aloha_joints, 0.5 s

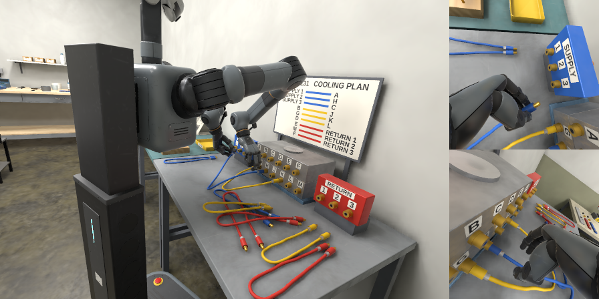R joints 99 49 -116 98 -84 84 -1, 462 -172 911, 14 4 -99, -41 -91 -10, 39, tips 17 19 123, 26 75 124, 6 75 125, -13 40 67. L joints 94 47 -102 109 -117 49 10, 502 -31 931, 36 -74 -57, -23 -66 71, 9, tips 16 -32 123, 24 -57 126, 6 -57 124, -13 -42 57. Torso joints 685. Base. Camera -397 -628 1279, 77 56 -30, 60 -80 8
[1.634, 0.823, -1.783, 1.908, -2.034, 0.857, 0.171, 0.09, 0.016, -0.032, 0.123, 0.024, -0.057, 0.126, 0.006, -0.057, 0.124, -0.013, -0.042, 0.057, 1.730, 0.847, -2.017, 1.708, -1.462, 1.471, -0.015, 0.41, 0.017, 0.019, 0.123, 0.026, 0.075, 0.124, 0.006, 0.075, 0.125, -0.013, 0.040, 0.067, 0.685, 0.000, 0.000, 0.000]

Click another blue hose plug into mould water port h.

[1.749, 0.880, -1.790, 1.958, -1.981, 0.978, 0.041, 0.00, 0.021, -0.065, 0.108, 0.022, -0.034, 0.116, 0.006, -0.042, 0.116, -0.013, -0.041, 0.057, 1.839, 1.150, -1.999, 1.946, -1.476, 1.470, -0.113, 0.50, 0.017, 0.014, 0.123, 0.026, 0.079, 0.124, 0.006, 0.079, 0.125, -0.013, 0.040, 0.066, 0.685, 0.000, 0.000, 0.000]
